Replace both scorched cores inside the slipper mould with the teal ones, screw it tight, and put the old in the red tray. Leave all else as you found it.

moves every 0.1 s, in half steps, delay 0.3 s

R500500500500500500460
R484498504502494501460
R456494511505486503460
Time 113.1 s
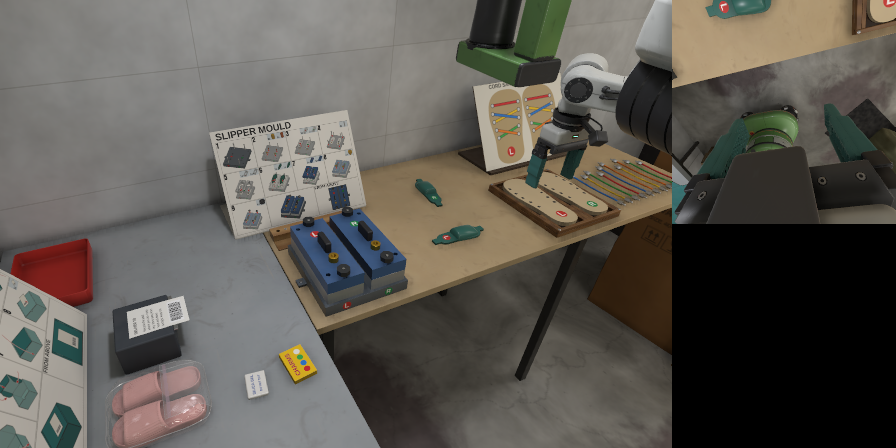C536 R621624461500600500592500539094e678568397

R423490520507476504500
R398488523507468504500
R382486518507462504460
R374484513507458504460e444496583
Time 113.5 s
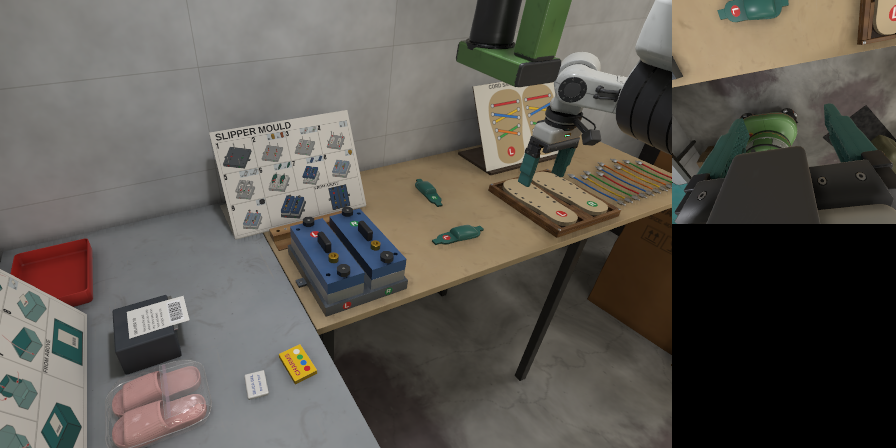C536 R615623463499600502589500545094e677569399

R373484506506456506500e441492579
R373484502505456508500e437494574
R374484493505456508500e434498568
R373482483505454508500e427500564
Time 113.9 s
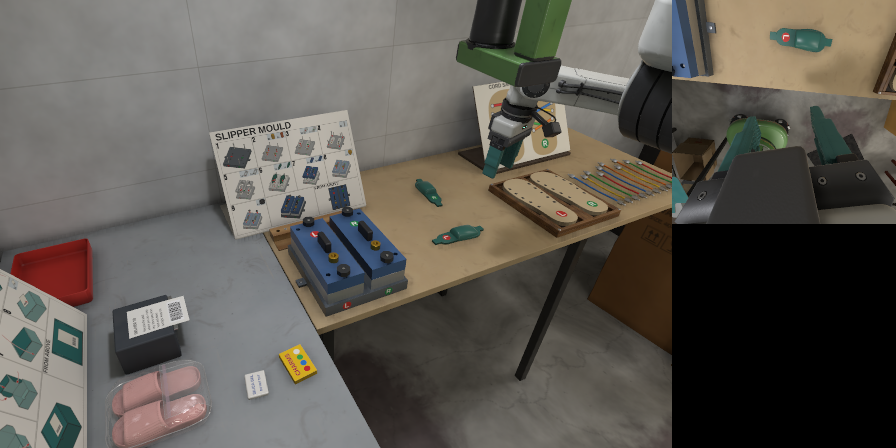C536 R589620467495600506572500569058e667569416

R375482472505454508500e426498558
R379484465504454509500e422498554
R381484457502454508500e422496549
R383482449502454508500e420496545
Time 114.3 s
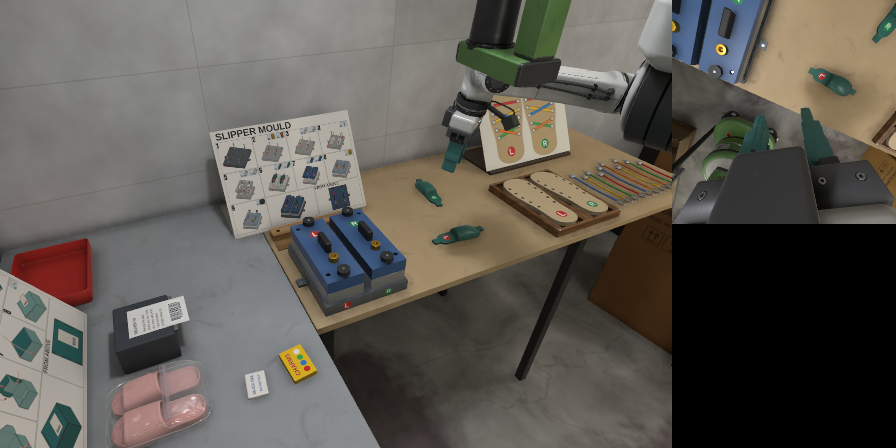C536 R562616465487599506545500589041e652568432

R387482440501454510500e417498539
R392482431499456509500e417498534
R398482425499456509500e415498529
R401484420499456509500e411498524
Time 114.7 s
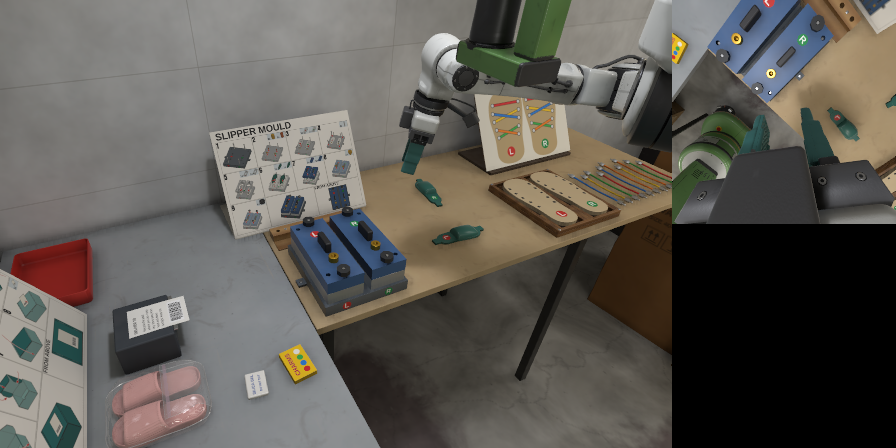C536 R536613456480598503512500599041e635567443

R407484414498458508500e410500519
R411484410498460508500e410500514
R427486419497466510500e421502507
R444490434497474510500e445504502
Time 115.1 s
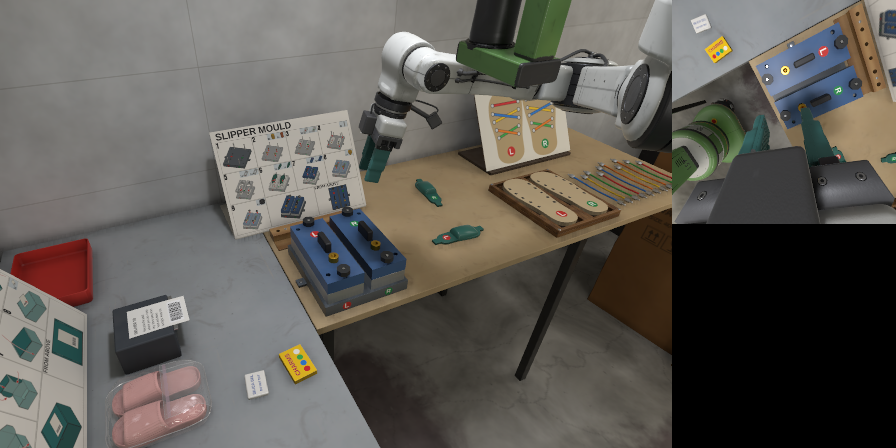C536 R516610442475597496483500599041e616566450

R466494459497484505500
R487496483498494503500
hold
hold
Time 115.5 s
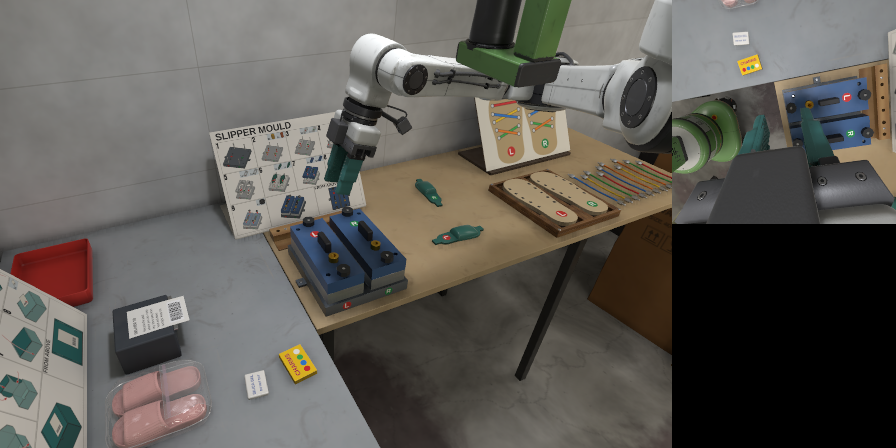C536 R499607424471595486457500590041e599566452

R500500500
R500506500
R500518500e500516500
R500534500e500532500
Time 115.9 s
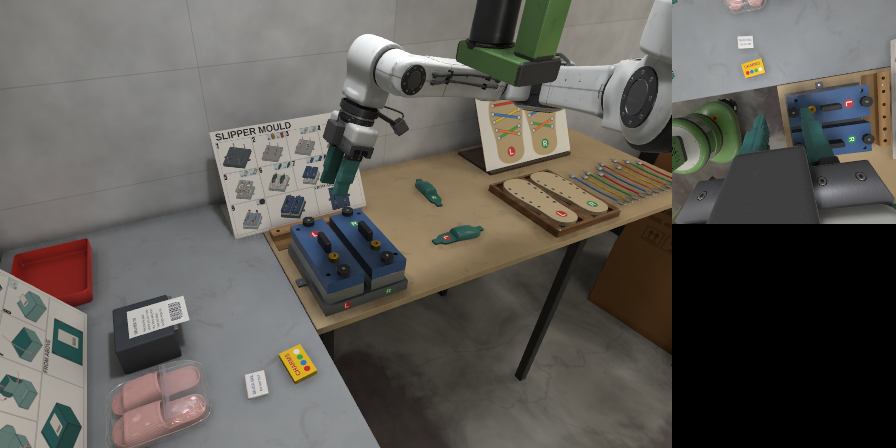C536 R498607423471594485456500590041e598566452

R502546501e500544500
R500548500e500548500
R500548500e498548499
R500544500e498546499
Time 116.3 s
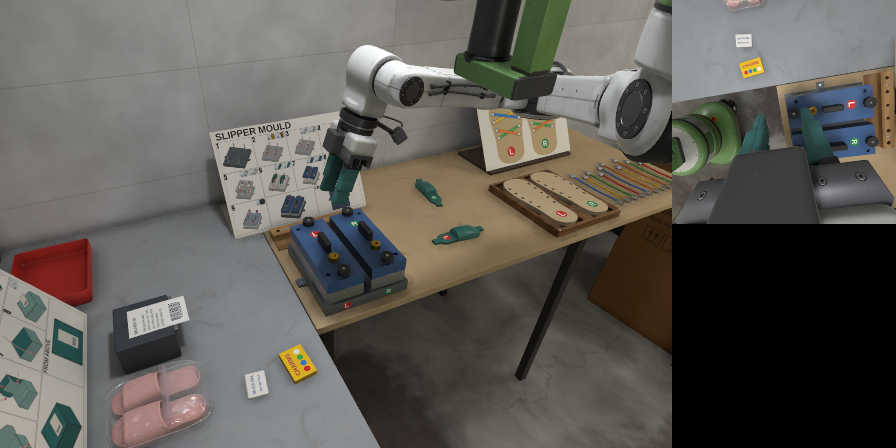C536 R498612423471594485456500590041e598570452

R501540498e500542500
R501538498e500540500
R500530500e499534502
Re496516502
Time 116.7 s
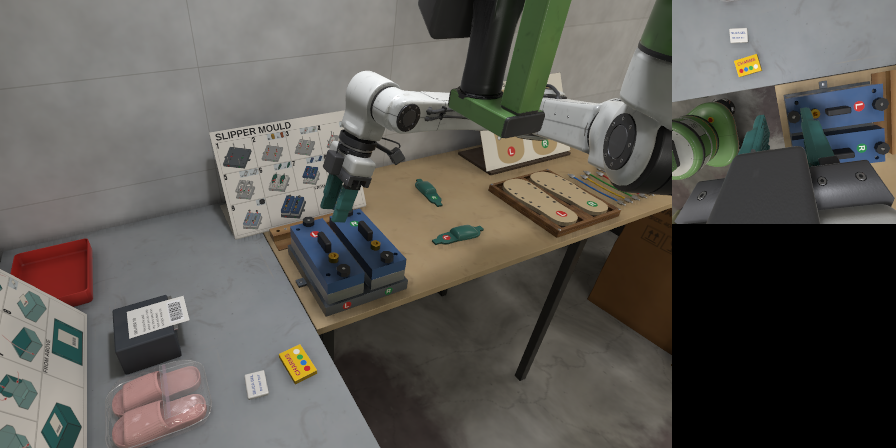C536 R498623423471595485456500590041e598580452

hold
hold
hold
hold
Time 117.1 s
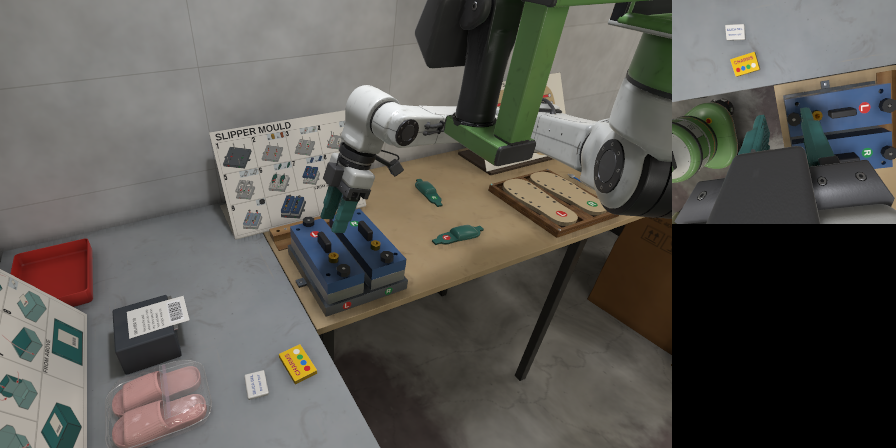C536 R498628423471595486456500590041e598587452

hold
B502495500
B506484500
R503500502 B511473500
B515463500
